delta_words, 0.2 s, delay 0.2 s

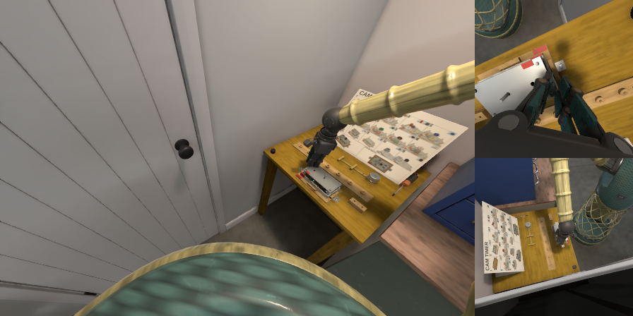R 353 543 503, -1 100 1, 14 -1 99, 15. Camera 1413, 0 72 70, 100 0 0

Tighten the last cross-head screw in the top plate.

R right 1 up 1 tipaway 0 close 7
